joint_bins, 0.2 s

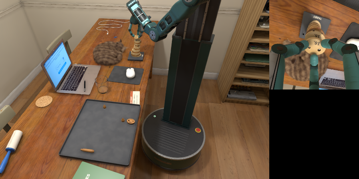R joints 117 33 86 -34 -95 -132, -204 -413 195, 0 0 -100, 100 6 0, 32, tips 0 -22 152, 22 13 153, -22 12 153. Torso joints 707. Base. Camera 1002 131 827, -67 -32 -67, -41 91 -2

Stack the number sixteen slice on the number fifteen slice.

128 127 127 128 130 129 29 128 128 128 128 128 128 128 128 128 128 128 128 128
